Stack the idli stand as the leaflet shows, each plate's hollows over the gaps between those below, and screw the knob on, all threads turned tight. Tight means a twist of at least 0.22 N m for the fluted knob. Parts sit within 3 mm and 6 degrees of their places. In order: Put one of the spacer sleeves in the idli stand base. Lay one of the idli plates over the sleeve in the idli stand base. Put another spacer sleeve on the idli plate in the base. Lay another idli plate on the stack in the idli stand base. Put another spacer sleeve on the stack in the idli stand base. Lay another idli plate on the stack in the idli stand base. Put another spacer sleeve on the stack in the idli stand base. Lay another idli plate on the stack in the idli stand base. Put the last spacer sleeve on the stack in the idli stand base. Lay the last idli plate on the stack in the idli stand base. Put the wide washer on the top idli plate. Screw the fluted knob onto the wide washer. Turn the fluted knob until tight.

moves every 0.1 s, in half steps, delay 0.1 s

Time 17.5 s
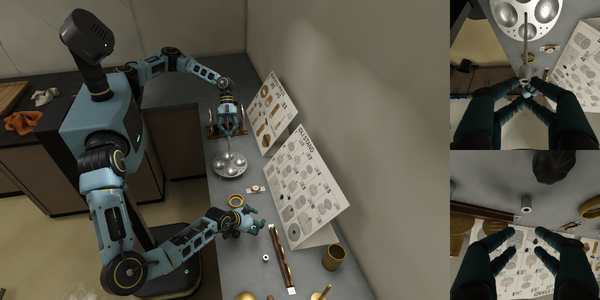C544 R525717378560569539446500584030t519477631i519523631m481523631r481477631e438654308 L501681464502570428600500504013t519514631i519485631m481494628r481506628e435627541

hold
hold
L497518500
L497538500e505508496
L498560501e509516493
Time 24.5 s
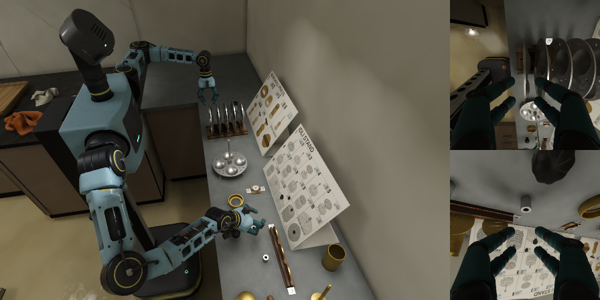C544 R525717378560569539446500584030t519477631i519523631m481523631r481477631e438654308 L476686539502599486599500514029t518523631i519477631m481477631r481523631e398622550

L500526497t500495500i500505500m500504500r500495500
L499528498i500504500m500504500
L499526498i500503499r500497499
L497522500500498500500t500495498i500509497m500508498r500491497
L497518500t500499499i500503499m500502499r500497499
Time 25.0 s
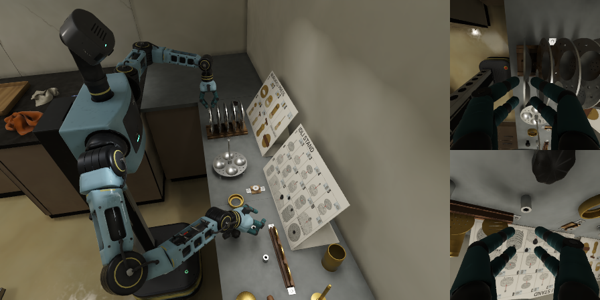C544 R525717378560569539446500584030t519477631i519523631m481523631r481477631e438654308 L476691539499599486599503514016t518516631i519484631m481483631r481516631e401623550

Lt500496499i500507498m500506498r500494498
Lt500502501i500496501m500498501r500504501
Lr500504502
Li500495502
Lr500502501
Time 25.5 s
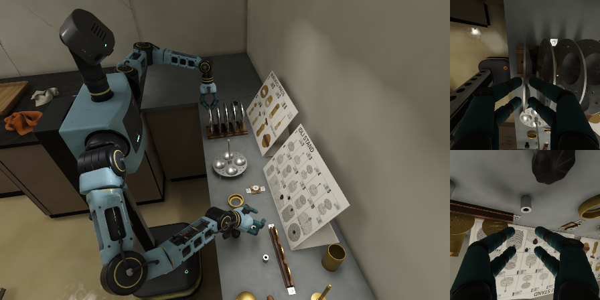C544 R525717378560569539446500584030t519477631i519523631m481523631r481477631e438654308 L476694539499599486599503515011t518514630i519487630m481486630r481514630e401623550

Lt500496501i500503501m500504501r500496501
Li500505500r500495500
Lt500495500i500505500r500495500
Lt500494500i500506500m500505500r500494500
Lt500494500i500505500m500506500r500495500
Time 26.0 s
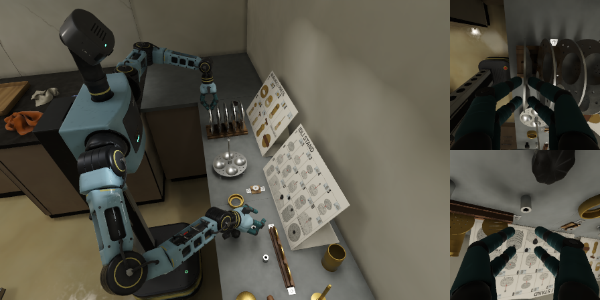C544 R525717378560569539446500584030t519477631i519523631m481523631r481477631e438654308 L476694539499599486599503515007t518511631i519488631m481488631r481511631e401623550

Lt500495500i500505500m500506500r500494500
Lt500495497i500508496m500508496r500492496
Lt500485491i500523486m500523486r500477486
L499496498t500477484i500535474m500535474r500466474
L499478498t500475483i500537471m500537471r500464471
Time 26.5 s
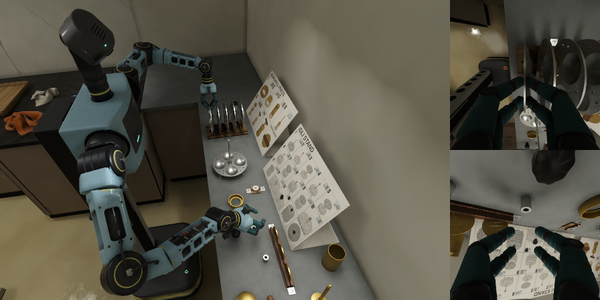C544 R525717378560569539446500584030t519477631i519523631m481523631r481477631e438655308 L476694539499599486599503515000t518506631i519493631m481493631r481507631e401623550

L499456498t500476484
L498438491493500501500
L498430484484498500500t500477485
L496446473470496501500
L495466465460496498500
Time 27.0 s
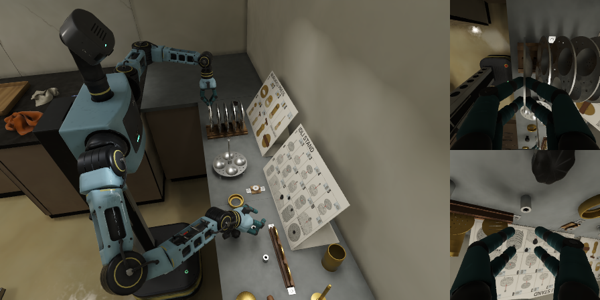C544 R525717378560569539446500584030t519477631i519523631m481523631r481477631e438654308 L476685538499598483599503515000t518505630i519493630m481493631r481506630e400622550

L496486460453496499500
L495496458450494499500
L493498457450494499500
L492500455452494500500
L492500455452494500500
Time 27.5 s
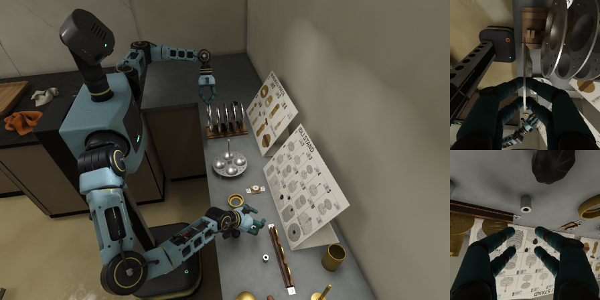C544 R525717378560569539446500584030t519477631i519523631m481523631r481477631e438654308 L475681529501588452598508517000t518505630i519493630m481493631r481506630e399622550

L492500455452494500500
L493500457450492499500
L495498455450492499500
L496498457449492500500
L496496457450492502500
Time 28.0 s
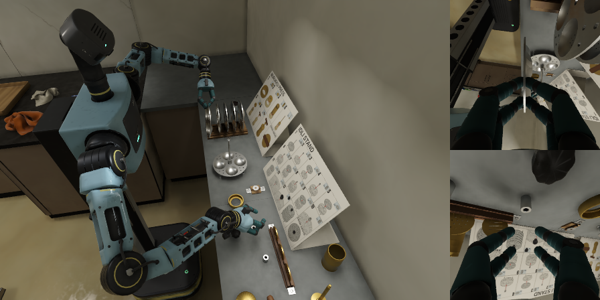C544 R525717378560569539446500584030t519477631i519523631m481523631r481477631e438654308 L474680519504566425597514517000t518505630i519493630m481493631r481506630e399624550

L498494456450490502500
L501490456453488502500
L502486455453488502500
L503484456453486502500
L505482458454486503500e514506502
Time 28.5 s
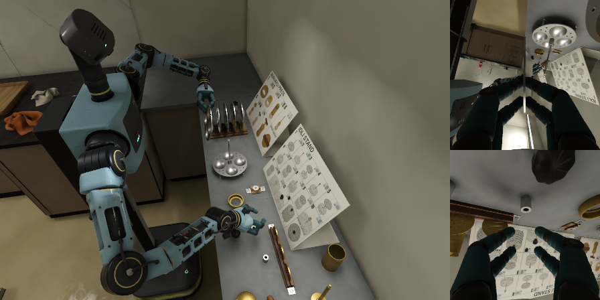C544 R525717378560569539446500584030t519477631i519523631m481523631r481477631e438654308 L475678509510535407596522518000t518505630i519493630m481493631r481506630e401626550

L508478458454484503500
L512474460455482505500
L513470459454482506500
L514466460455480508500
L517462461456478509500
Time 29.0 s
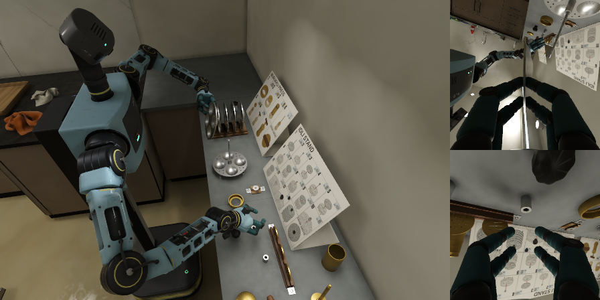C544 R525717378560570539446500584030t519477631i519523631m481523631r481477631e438654308 L477673500521502402593531520000t518505630i519493630m481493631r481506630e403628550

L520458461458476511500
L521458463458476511500t500478486m500536470
L520460464460476511500
L517464463462476513500
L514470463463474514500
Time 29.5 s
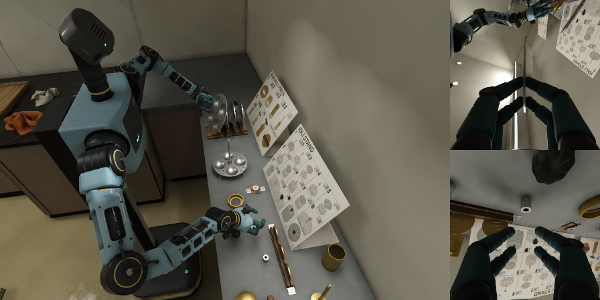C544 R525717378560569539446500584030t519477631i519523631m481523631r481477631e438654308 L482664493538475411586545524000t519505630i519493630m481493631r481506630e403629550

L513476462464472516500
L508484463465470517500
L506488462465470517500
L503494462467470519500
L500500462468468521500
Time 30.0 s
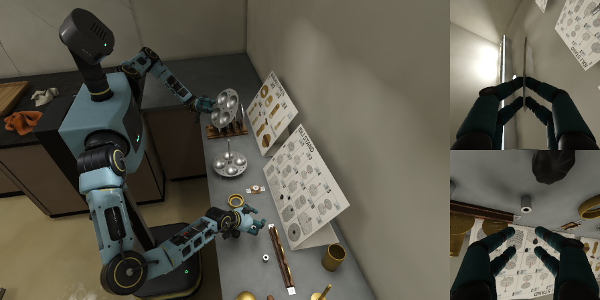C544 R525717378560569539446500584030t519477631i519523631m481523631r481477631e438654308 L486659485558459430574562526000t519505630i519493630m481493631r481506630e403631550

L498506463471468521500
L494510464471468521500e528526493
L494514464472468522500
L493516465473466521500
L491520463476466524500
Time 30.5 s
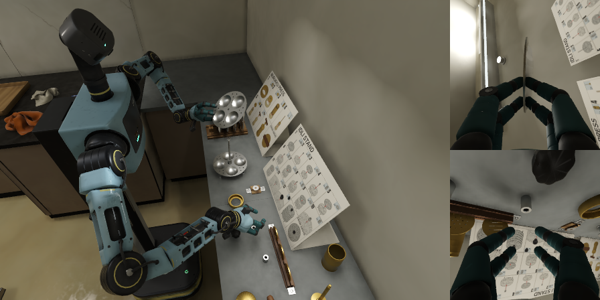C544 R525717378560569539446500584030t519477631i519523631m481523631r481477631e438654308 L487660478579457456557578526000t519505630i519493630m481493631r481506630e407636549

L490524465476466524500
L490526465474468526500
L488528466474468526500
L487528464476468527500
L487528464477468526500
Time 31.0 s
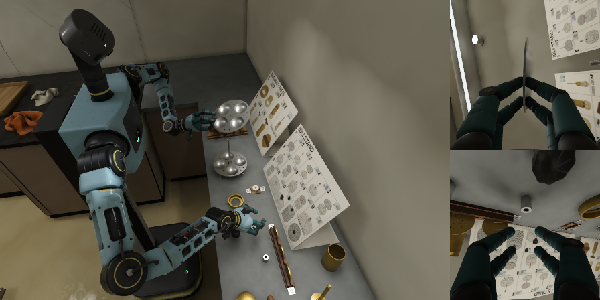C544 R525717378560569539446500584030t519477631i519523631m481523631r481477631e438654308 L486666471593467486535591521000t519505630i519493630m481493631r481506630e415647544

L487528464477468526500
L488528466476466524500
L488528466476466527500
L488530466477468526500e510578423
L490538472479472522500e489572429
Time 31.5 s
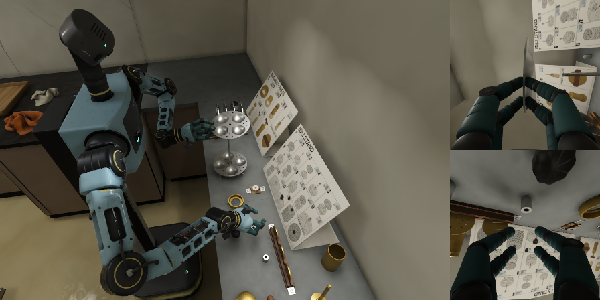C544 R525717378560570539446500584030t519477631i519523631m481523631r481477631e438654308 L484673464598486514512599510000t519505630i519493630m481493631r481506630e422664531

L491546479484478515500t500479487i500537471e471562441
L494548489490486510500e463544460
L495544497e463528479
L497530500498500501500e474514493
hold
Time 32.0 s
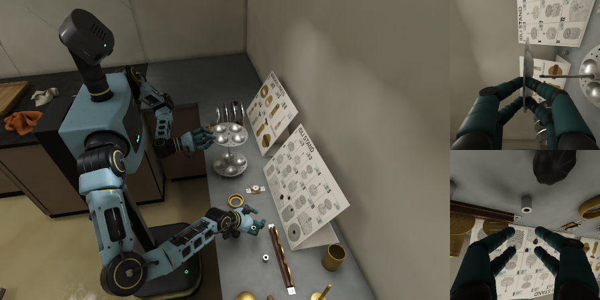C544 R525717378560569539446500584030t519477631i519523631m481523631r481477631e438654308 L482682460596500530499600501000t519505630i519493630m481493631r481506630e418676519

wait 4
L497498502
hold
L497498502
L497498502
hold
hold
L497500502
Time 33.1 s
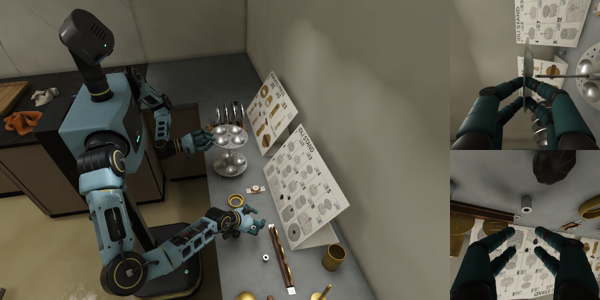C544 R525717378560569539446500584030t519477631i519523631m481523631r481477631e438654308 L482684461596500529499600500000t519505630i519493630m481493631r481506630e416676519

L497502505
L496506508
L497508505
L497512502
L498512501
L498514501
